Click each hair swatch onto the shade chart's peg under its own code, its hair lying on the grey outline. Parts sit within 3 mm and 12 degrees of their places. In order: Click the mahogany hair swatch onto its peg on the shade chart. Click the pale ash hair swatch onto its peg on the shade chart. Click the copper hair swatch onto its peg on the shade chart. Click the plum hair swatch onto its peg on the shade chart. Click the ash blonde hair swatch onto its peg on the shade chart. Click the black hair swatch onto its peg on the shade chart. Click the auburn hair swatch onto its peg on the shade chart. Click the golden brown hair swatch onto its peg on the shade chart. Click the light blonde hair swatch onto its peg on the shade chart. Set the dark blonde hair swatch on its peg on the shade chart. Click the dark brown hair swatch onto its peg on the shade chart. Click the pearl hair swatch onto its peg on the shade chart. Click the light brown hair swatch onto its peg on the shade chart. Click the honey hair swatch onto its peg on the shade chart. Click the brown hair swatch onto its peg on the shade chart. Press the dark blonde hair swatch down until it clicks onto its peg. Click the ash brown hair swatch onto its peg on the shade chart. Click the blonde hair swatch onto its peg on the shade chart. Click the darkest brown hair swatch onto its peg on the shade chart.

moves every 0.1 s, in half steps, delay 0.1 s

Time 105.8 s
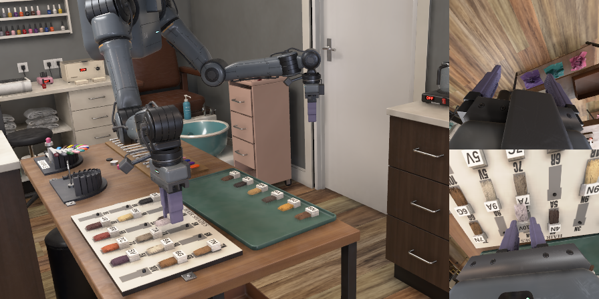C518 R461618496500600501450499586025e431581579 L574617701500600500485500401094e487572724

R476498404
R476500404
R475500405497502501500
R476500408
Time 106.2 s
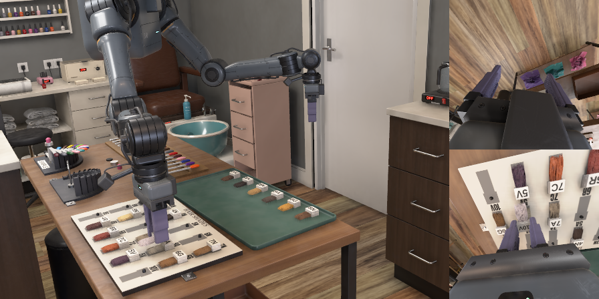C518 R455618474500600501451500587025e431570561 L574617701500600500485500401094e487572724

R478504418
R485510439
R492516463
R495516482
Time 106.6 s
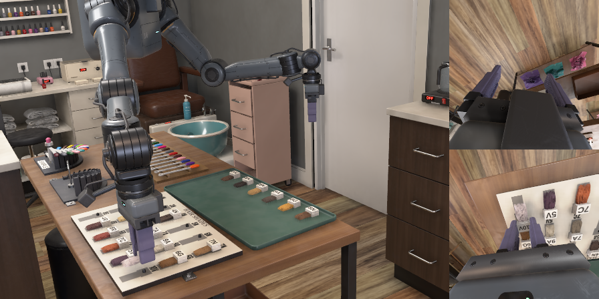C518 R451620460500600500451500587025e430555548 L574617701500600500485500401094e487572724

R497510496500502500500
R500504500
R502502501500500500500
hold
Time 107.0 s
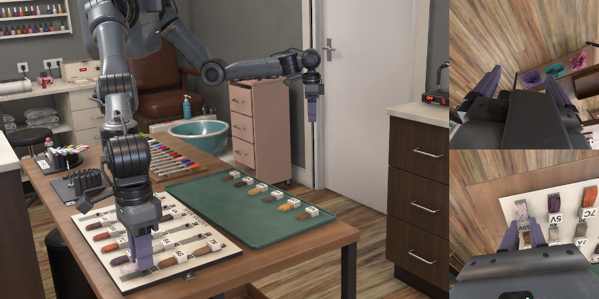C518 R451621460500600500452500588025e430554547 L574617701500600500485500401094e487572724

hold
R499506502
R499512502
R500516500
R501516498
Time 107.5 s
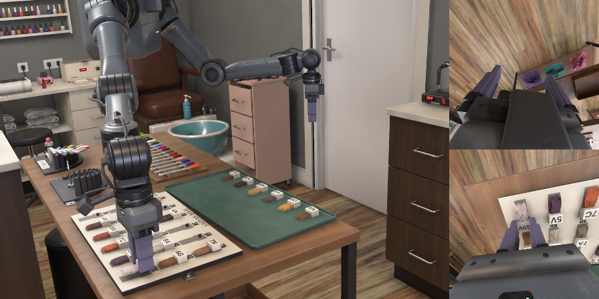C518 R451623460500600500452500587025e430554547 L574617701500600500485500401094e487572724

R500522500
R500526500
R501532503
hold
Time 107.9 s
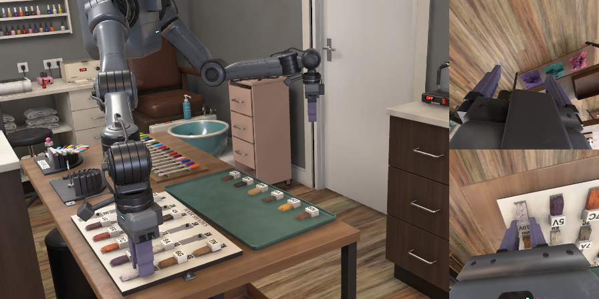C518 R451625460500600501452499588025e431552546 L574617701500600500485500401094e487572724

R502516501
R502502501
R502498501
hold
